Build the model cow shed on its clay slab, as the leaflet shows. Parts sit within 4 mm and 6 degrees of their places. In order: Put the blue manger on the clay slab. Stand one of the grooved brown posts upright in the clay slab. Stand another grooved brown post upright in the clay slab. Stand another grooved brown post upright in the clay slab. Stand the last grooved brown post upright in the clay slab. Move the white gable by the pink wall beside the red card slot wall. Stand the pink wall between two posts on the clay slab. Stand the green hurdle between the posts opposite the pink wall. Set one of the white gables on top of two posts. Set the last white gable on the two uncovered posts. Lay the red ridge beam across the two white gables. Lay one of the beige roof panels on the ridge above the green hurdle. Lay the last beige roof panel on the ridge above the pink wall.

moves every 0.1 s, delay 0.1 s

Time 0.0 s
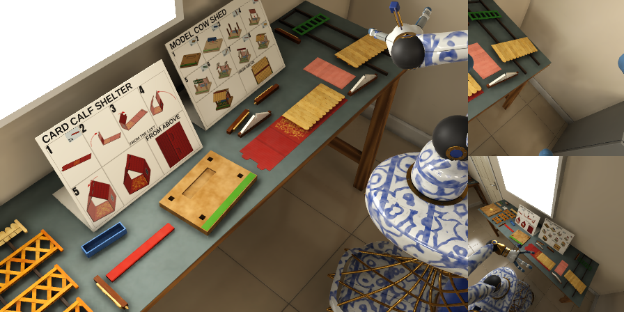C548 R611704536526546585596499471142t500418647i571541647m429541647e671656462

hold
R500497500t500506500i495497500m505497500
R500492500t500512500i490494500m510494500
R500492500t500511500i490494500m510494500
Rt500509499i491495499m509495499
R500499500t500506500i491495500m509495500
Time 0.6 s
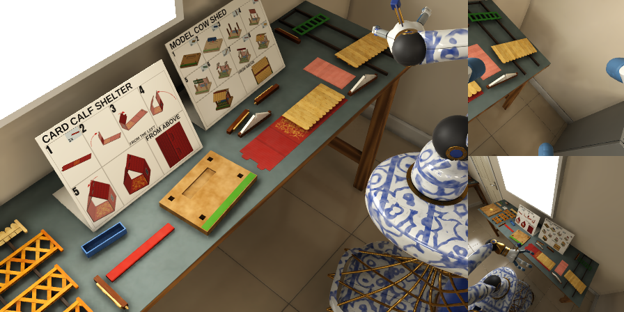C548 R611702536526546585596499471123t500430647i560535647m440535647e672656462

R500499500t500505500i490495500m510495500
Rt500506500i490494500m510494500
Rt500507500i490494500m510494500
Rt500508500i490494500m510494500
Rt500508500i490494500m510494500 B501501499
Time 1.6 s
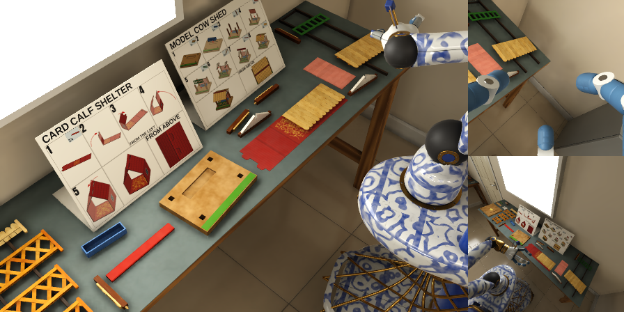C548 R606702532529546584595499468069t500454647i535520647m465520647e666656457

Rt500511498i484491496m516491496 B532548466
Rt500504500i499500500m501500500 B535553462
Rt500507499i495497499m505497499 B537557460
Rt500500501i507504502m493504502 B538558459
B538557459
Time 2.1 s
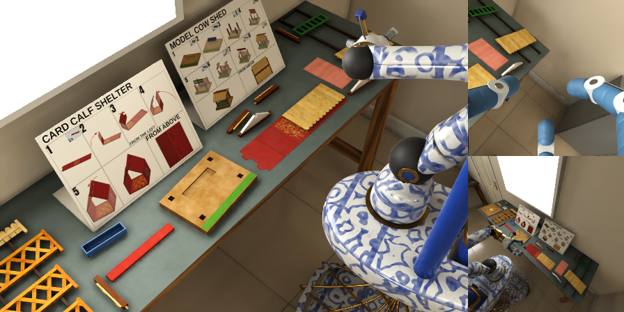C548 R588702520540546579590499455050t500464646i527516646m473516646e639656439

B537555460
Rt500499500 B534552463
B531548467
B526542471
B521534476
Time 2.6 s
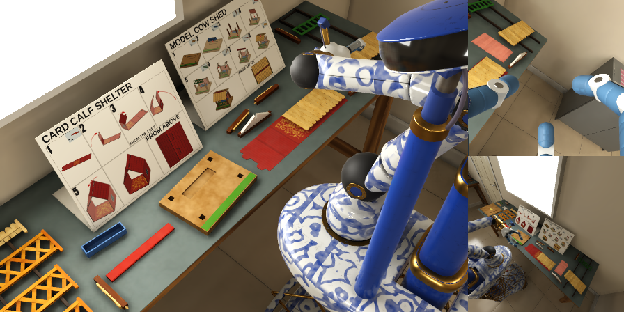C548 R568701510550546573583499444059t500462647i532519647m468519647e607656422

B516525482
B510515489
hold
hold
hold
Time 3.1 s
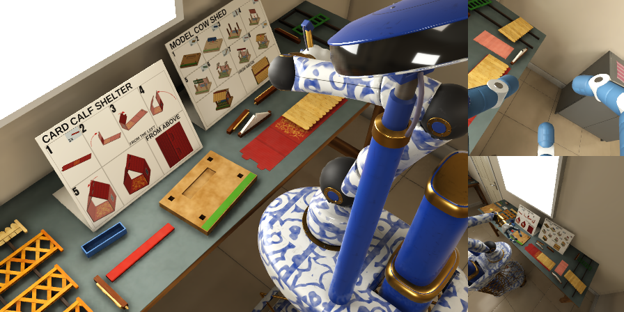C548 R561702508554546571580499440059t500462647i532519647m468519647e593656417

hold
hold
hold
hold
R493501501500499501500
R479503504501497504500
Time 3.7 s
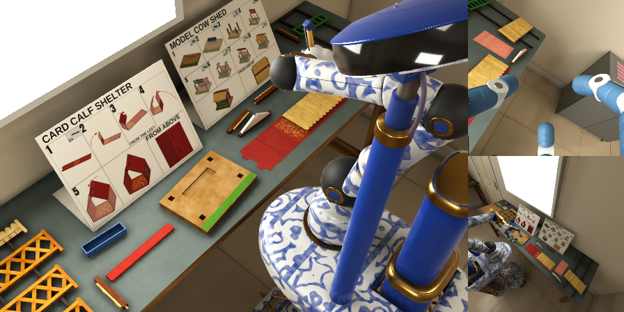C548 R561702508554546571580499440059t500462647i532519647m468519647e593656417

R458507507501494508500
R436513507500491513500e473487517
R416520503498488517500e464486521
R398530494494486522500e457486526
R385541482489486526500e451489530
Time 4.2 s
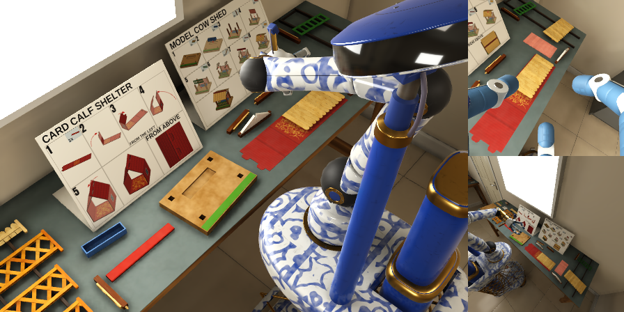C548 R530709510533555577586516451059t500462647i532519647m468519647e581651425

R377550466484487529500e446493533
R375556448478489530500
R381558431472492530500
R393555418468495529500e446509530
R408548411465499525500e450513528
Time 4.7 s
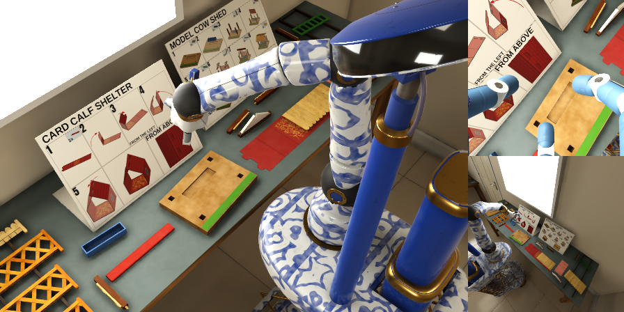C548 R467737485487583554578542454059t500462647i532519647m468519647e552649443

R424537413464502521500e456516525
R439527420467504517500e463516520
R456516434472504513500e472514516
R470509451479503509500e480511512
R483504472487502505500
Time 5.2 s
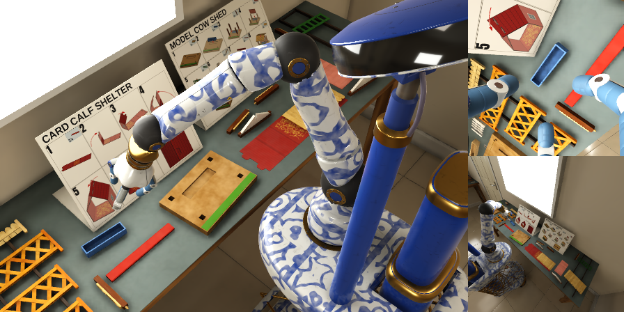C548 R433752445462592508562531428059t500462647i532519647m468519647e529656454

R493501488493501502500
hold
hold
hold
R497509500500500498500
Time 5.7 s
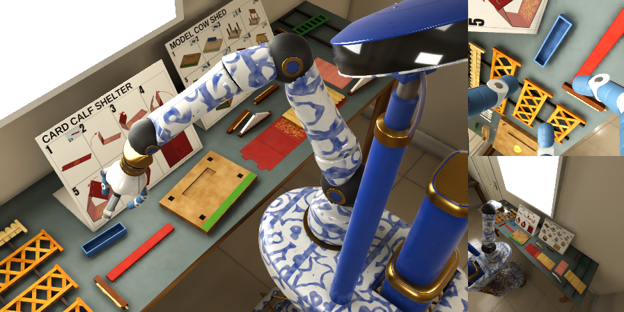C548 R430753440460591500560527425059t500462647i532519647m468519647e526658457

R492518501500500496500
R484528501500500492500
R478534500500500489500
R473539500500500487500
R471540500500500485500
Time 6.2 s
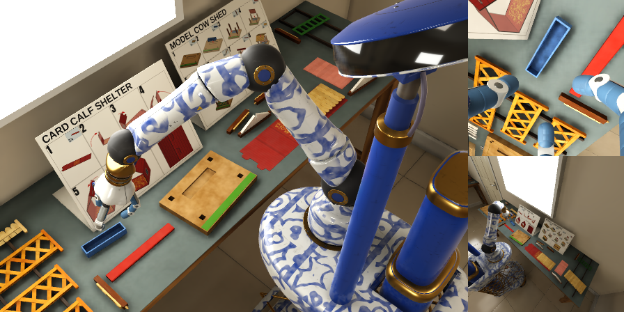C548 R423766440472596500563518425059t500462647i532519647m468519647e514667460

R477538500500499484500e453554503
R485536500500500485500e462552501
R493528501500500489500
R497519500500500492500
R499509500
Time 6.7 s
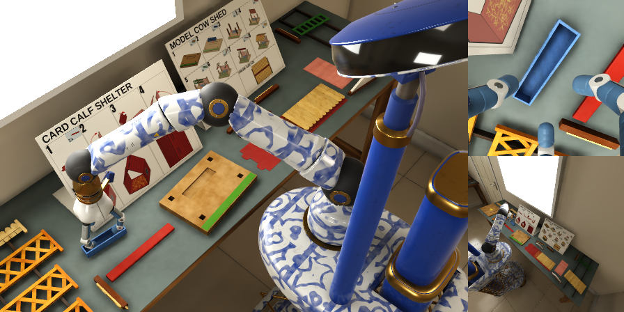C548 R415784440498600500566501425059t500462647i532519647m468519647e492692461

hold
hold
hold
hold
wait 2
R500499500
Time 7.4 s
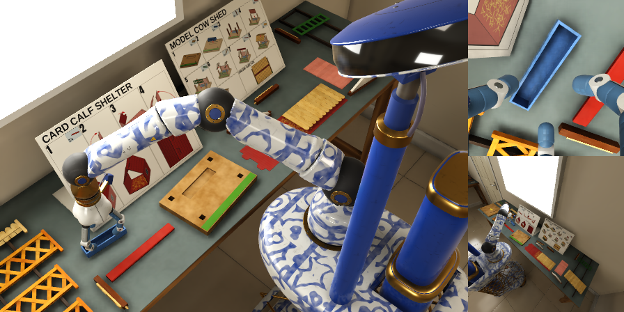C548 R415785440499600500566500425059t500462647i532519647m468519647e490696460

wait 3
R501508502500501500500
R501516505500502500500
R501520506500502500500
R501519505t500503500i497498500m503498500
R501517502500501500500t500505500i495497500m505497500
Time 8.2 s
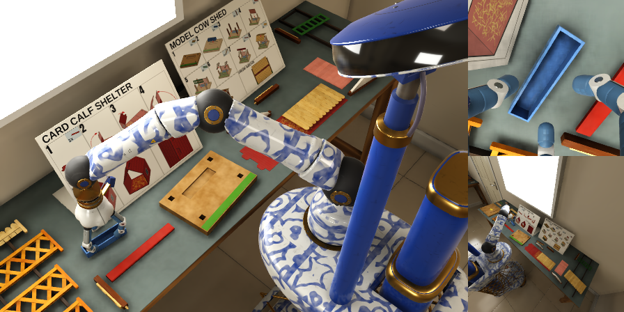C548 R416791441500600500565500424059t500462647i532519647m468519647e489698461

R500515501t500505500i495497500m505497500
R501509500t500505500i495497500m505497500
Rt500505500i495497500m505497500
R500499500t500505500i495497500m505497500
Rt500505500i495497500m505497500
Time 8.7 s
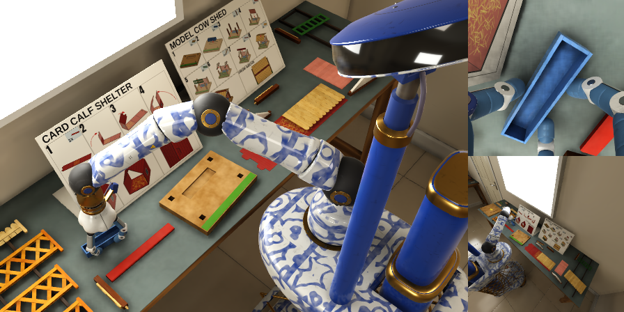C548 R416797442500600500564500423044t500469647i526515647m474515647e488700461

R500500500t500500499i495497500m501499500
Rt500499499i494496499
Rt500507498i494496497m507495497
Rt500514496i490493494m513492494
Rt500518495i487491493m517489492
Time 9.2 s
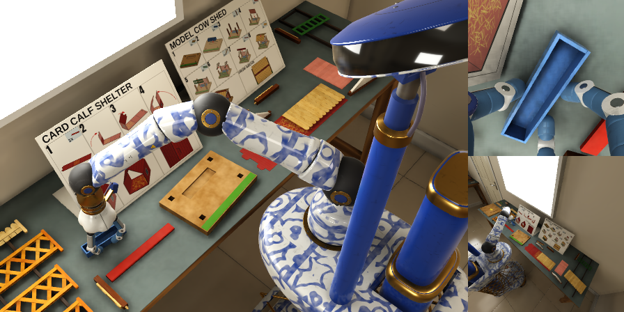C548 R416797442500600500564500423036t500470646i519512647m478513647e488701461

Rt500515495i488490493
Rm509490495
Rm505491496
Ri497491497
hold
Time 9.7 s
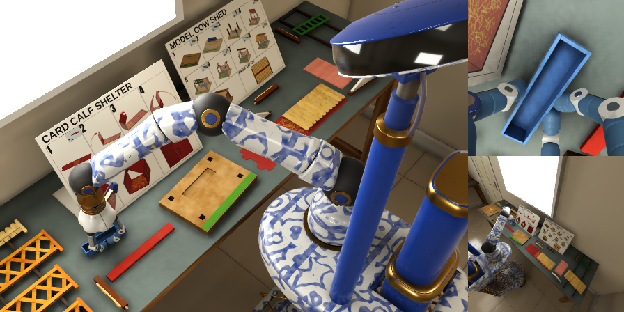C548 R416797442500600500564500423023t500471647i509512642m491512643e488700461

R500498500
R500488500
R501477501500500501500i498491498m502490497
R506468504500499505500
R512464509501498511500
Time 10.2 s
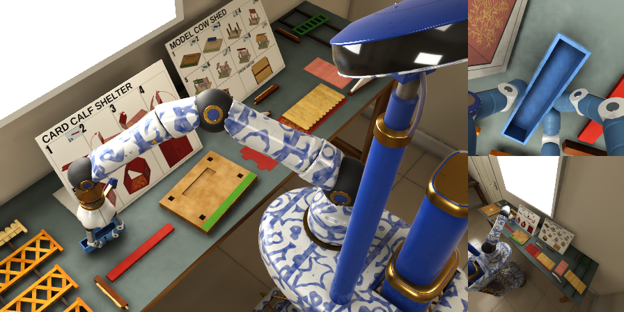C548 R416789443497600500565502424023t500471647i509512643m491512643e491694462

R525467519502496518500
R539474528503495521500
R548483534505495519500t500516494i499490497m501490497
R551491536506495515500
R550496537506495509500
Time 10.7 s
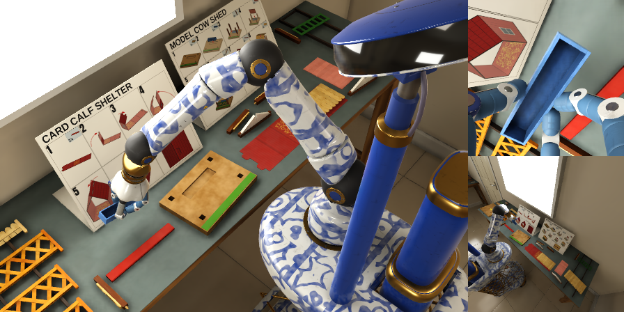C548 R432777455467594505565527429023t500471647i509511643m491512643e514670467

R550498538506496503500
R549501538506496496500
R548502538505496490500i500489498m501489497
R547505538502496485500
R546508538499496481500
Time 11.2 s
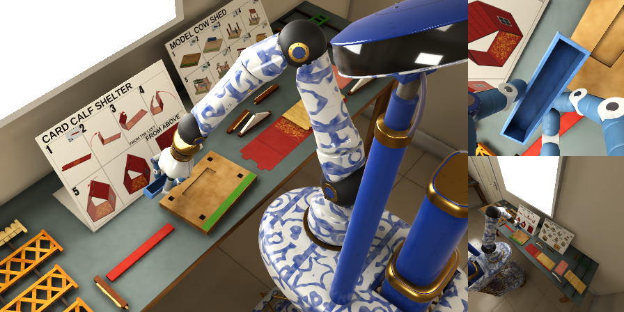C548 R458776475468594511571532437023t500471647i509511643m491511642e534658467

R541515534495495479500
R533521529493495480500
R521525519494496484500
R510522509496498490500
R504513503498499495500i500490498m500489498
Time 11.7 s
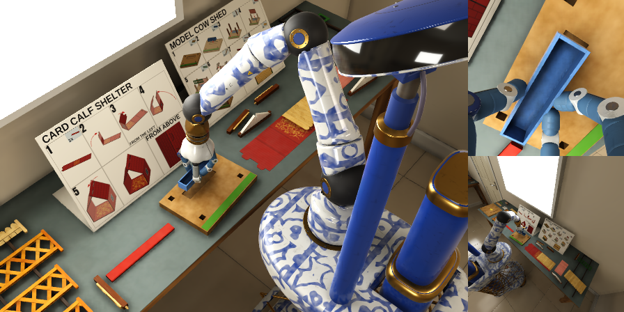C548 R476786489497600501581503442023t500471647i509511643m491511642e538665485

R501505501
hold
hold
hold
R501501499502501502500i501489498m500488497
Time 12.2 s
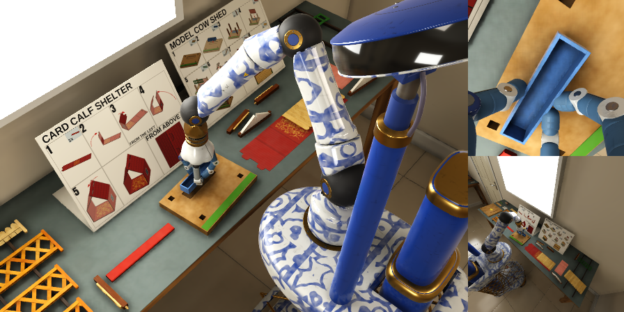C548 R477788489500600500582500442023t500471647i509511643m490511643e536668488

R502503497504501504500
R503504496506501505500
R502505496505501505500
R502505497505501505500
R502504497505501505500
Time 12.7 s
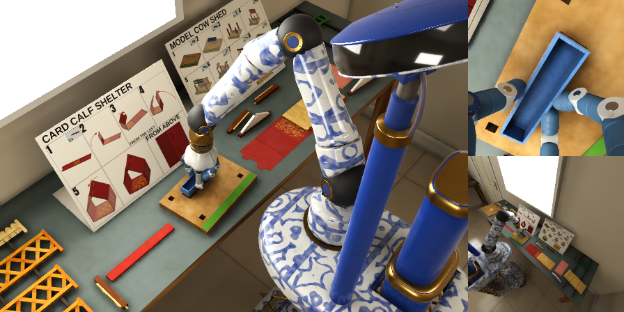C548 R477790488493599507580510441023t500470647i510511643m490511643e535665483

R501503497503500504500
R500503499t500517493i502490498m499489497
R500503500
R499501498
R500501499499500501500
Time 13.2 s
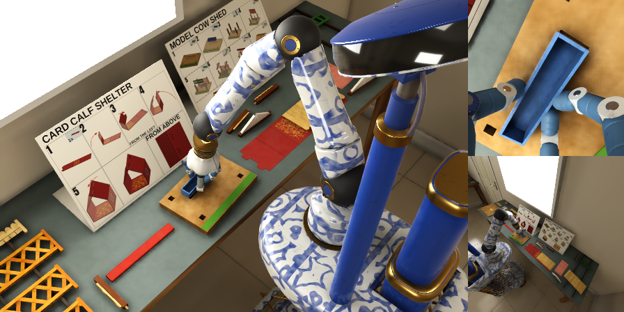C548 R478792487488599511580516442023t500470647i510510643m490510642e533664479

hold
R502501501499500501500t500518493i502490499m498489498
R502501500499500500500
R501501500498500498500
R500502501497500495500
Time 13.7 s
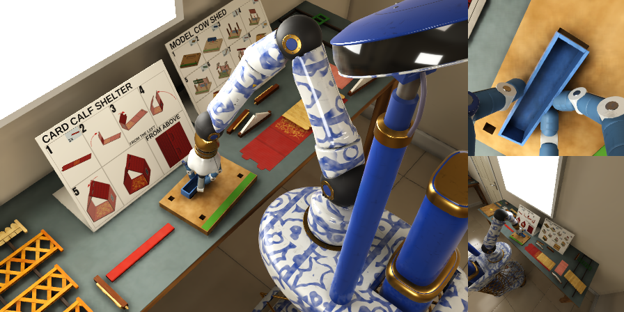C548 R478792487487599509579516441023t500470647i510510643m490510642e534664480

R499502501496500494500t500517494i496493496m505493497
R499503502496500495500
R499504501497500497500
R500500500500500500500
R501499500500500500500
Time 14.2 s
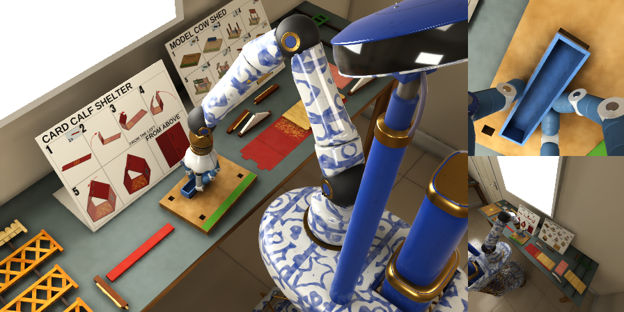C548 R477792487494600504580507441022t500470647i508511641m491511642e534667485

hold
hold
R500500500
hold
R500499500500500499500
R500493500
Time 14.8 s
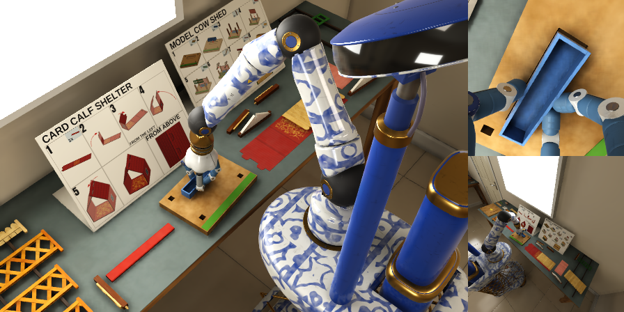C548 R478792487494600504580507441022t500470647i508511642m492511642e534667485

R500488500
R501489500
hold
hold
hold
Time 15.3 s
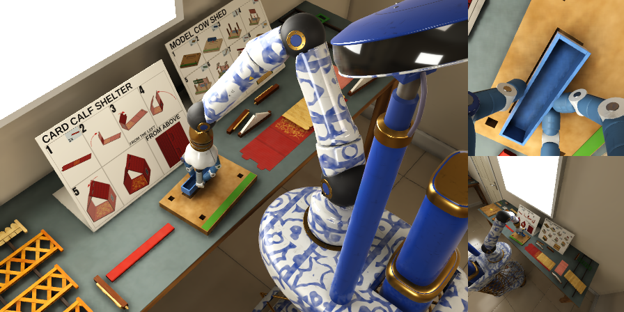C548 R478788487495600504580507441022t500470647i508511642m492511642e536665484

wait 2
R500502500502500501500
R501503500504500503500
R501504500505501505500
R501504500505501505500
R501504500506500505500
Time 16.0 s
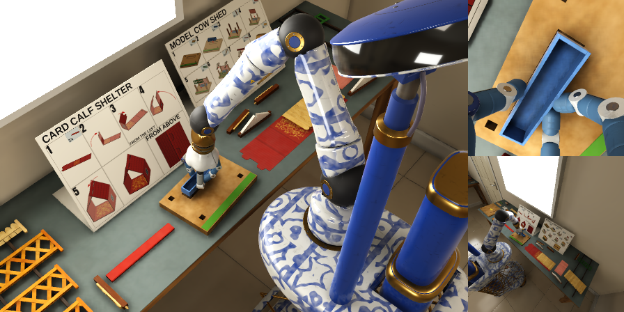C548 R478790487490599510579514441022t500470647i508511642m492511642e535663479

R501503500505500505500
R502503499503500503500
R501504500
R499503499
R498501498
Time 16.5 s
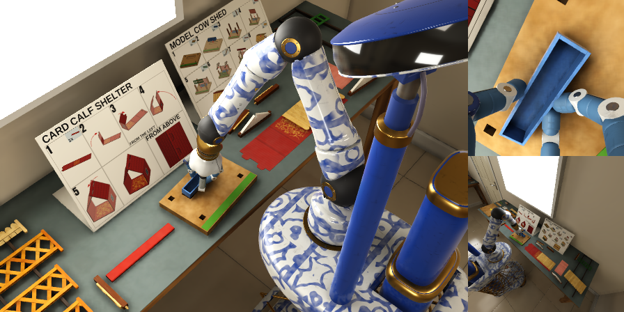C548 R479792487485598515578521442022t500470647i508511642m492511642e533662475

R499501499499500501500
R500502500498500503500
R501501500498500502500
R502500499
R502501499498500498500
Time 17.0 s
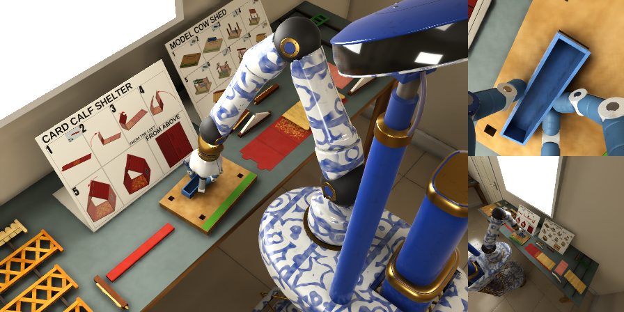C548 R478792487483598513578522441022t500470647i509511642m492511642e533662476

R501501500497499496500
R499501501496500495500
R499501501496500494500
R498501501496500494500
R499501501496500495500
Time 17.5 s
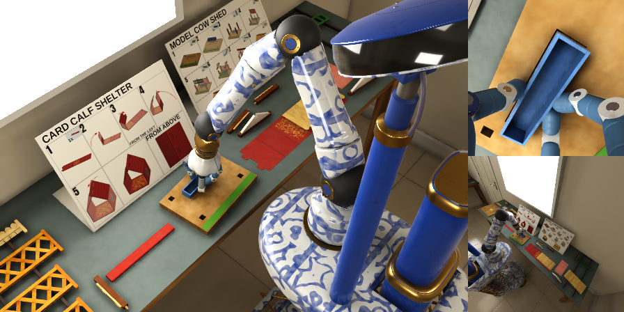C548 R478793487489599508579514440022t500470647i509511642m492511642e534665481

R499502501497500497500
hold
R500502500
hold
hold
R500500500
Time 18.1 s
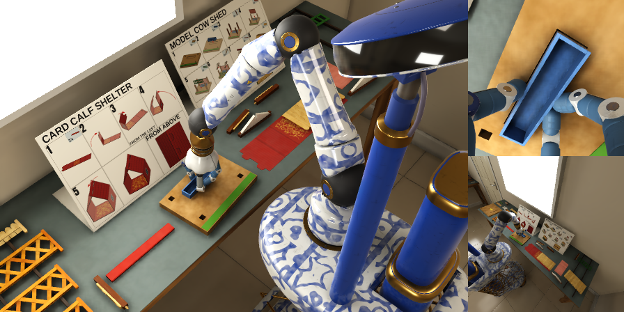C548 R478793487494600504580507440022t500470647i508511642m492511642e534668485

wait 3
Rt500511497i498495499m502495499
Rt500502500i499499500m500499500
Rt500499500i501500500m499500500
Rt500499500i501501500m499501500
Rt500498500i502501500m498501500
Rt500498499i503501500m497501500
Rt500494499i512504502m488504502
Ri516505503m484505503
Rt500497500i515504503m485504503
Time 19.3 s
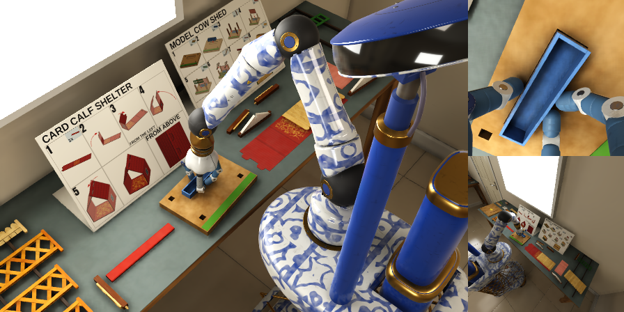C548 R478793487494600504580507440032t500466647i513513642m487514643e534668485

Rt500501500i510502502m489502502
Rt500503500i507501502m491502502
Rt500502500i506501502m491502502
R500499500i506501502m491502502
R500493500i507502502m491502502
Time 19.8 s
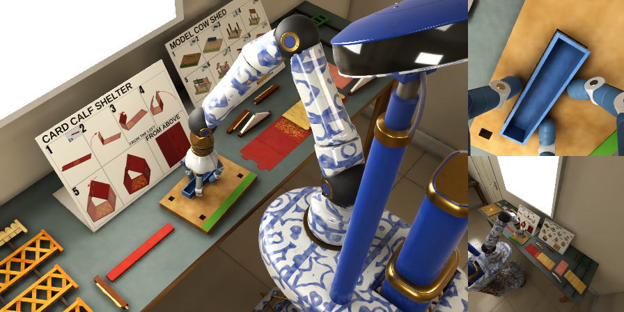C548 R478793487494600504580507440050t500465646i527517646m473517645e534667485

R500486500m493502502
R500483500i501500500m500500501
R500485500i498500499m503499499
R499492500m504499499
R500497500i498500500
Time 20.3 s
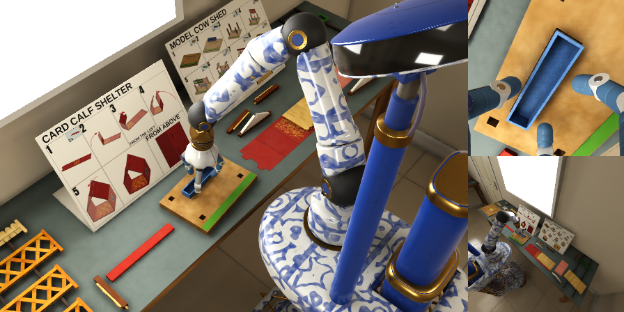C548 R478787487494600504580507440057t500465647i532518647m467518647e538664483

hold
Rm501500500
R500497501
R502488504501500502500
R506480511503499505500t500504500i496498500m504498500
R512477525506499508500t500505500i495497500
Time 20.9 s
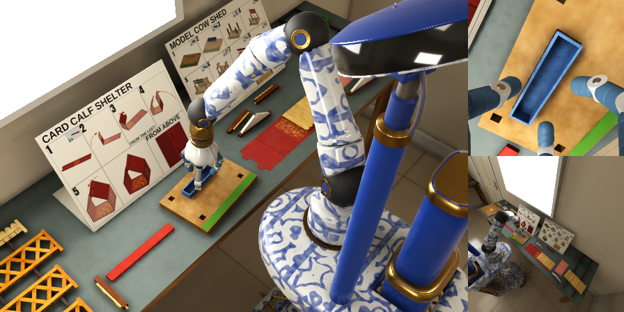C548 R478784488493600505580508440055t500465647i530518647m469518647e540663482

R518480538509499510500t500505500m504497500
R522486547511499510500t500505500i495497500m504497500
R523492551512499508500t500505500m504497500
R523497553512499505500t500503500i496497499m504498499
R524500553510500502500t500501500i499499500m501500500
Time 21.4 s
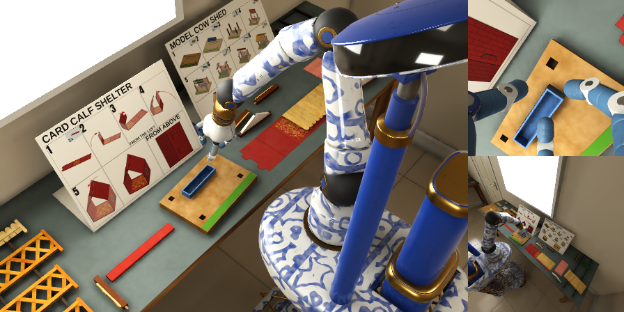C548 R487775508477595520578530445040t500473646i524514647m475514647e553656475

R523502553507501499500m501500500
R523504554504501496500
R523505555499500492500
R523507554494500489500
R522510553489500488500
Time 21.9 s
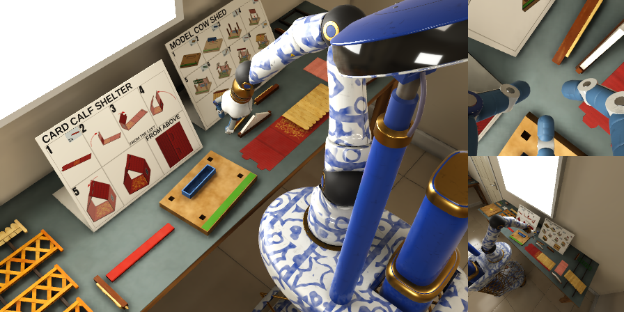C548 R499777536481594528579532448037t500474646i523513647m477513646e559661485

R520515549485500487500
R516520539483500487500
R511522527484500489500
R507521515489500492500
R504518507493500495500
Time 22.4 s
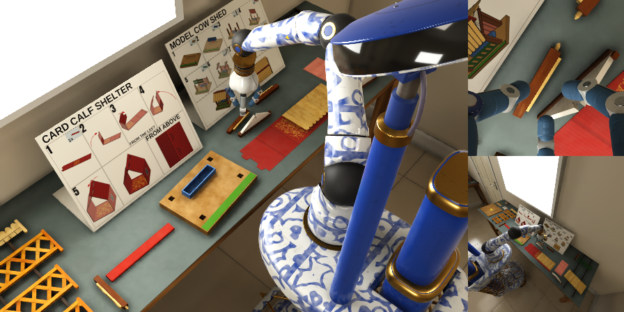C548 R509786558502600502583500445037t500474646i523513647m477513646e561683509

R501510502
hold
hold
hold
hold
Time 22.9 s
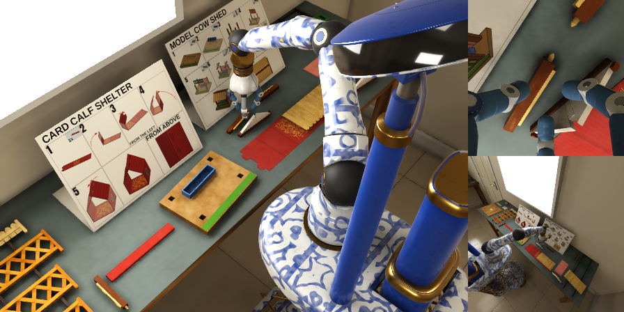C548 R510791559506600496583492445037t500474646i523513647m477513646e559689513

R499502501
R499505501
R499506501
R500506501
R500505500500499500500
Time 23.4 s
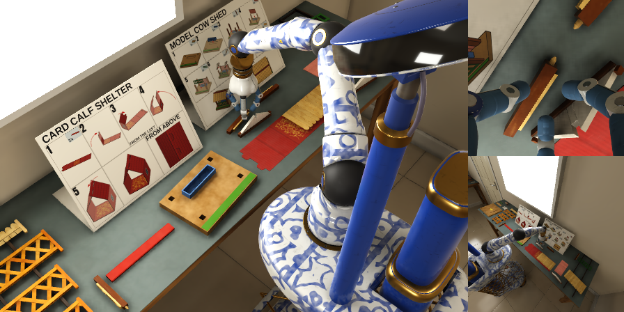C548 R510793560506600496583493445037t500474646i523513647m477513646e559690513

R500505500
R500505500
R500505500
R500505500
R500505500
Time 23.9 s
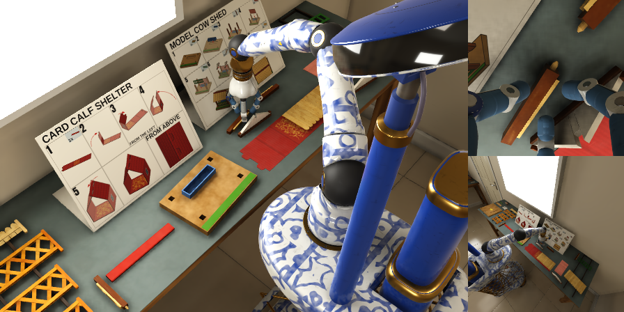C548 R510796560506600496584492446037t500474646i523513647m477513646e558692514

R500505500
R500505500
R500505500
R500504500
R500504500
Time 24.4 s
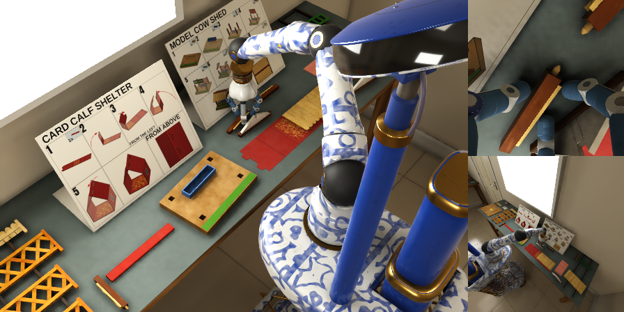C548 R510798560506600496584493446037t500474646i523513647m477513646e558693515

R500505499
R501499500
R501499499
Rt500499501
hold
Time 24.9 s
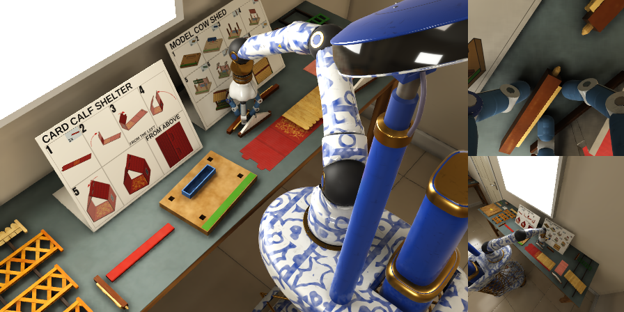C548 R510798560506600496584493446037t500474646i523513647m477513646e558693515

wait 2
Rt500505500i495497500m504498500
R501500500499501500500
Rt500505500i495497500m504498500
R500500500t500505500i495497500m504498500
Rt500501500i499499500m504497500
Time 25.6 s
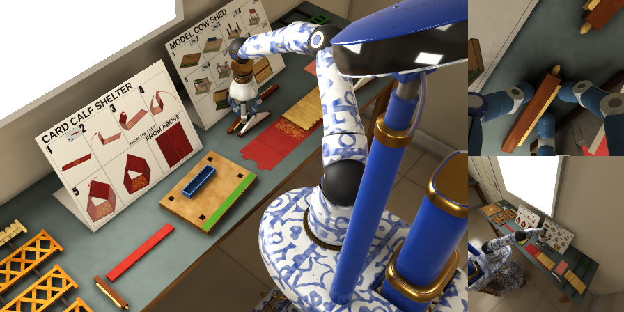C548 R510798560506600495583492445028t500478647i518511647m481512647e558694515

Rt500502499i498498499m501499499
Rt500510495i488492493m511493494
Rt500519491i478486486m520487487
Rt500524487i474484482m524484483
Rt500525486i484485487m516486488
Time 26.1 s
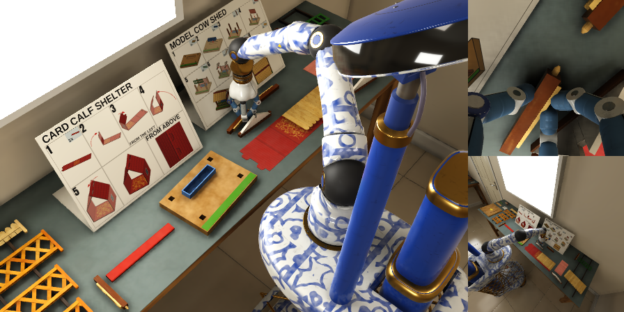C548 R510798560506600495583492445012t500480646i506509642m493509642e558694515

Rt500525487i485485487m516486488
Rt500524487i485485487m515486488
R500498500
R501488500t500523488
R502475503502500501500i485486488m514487489
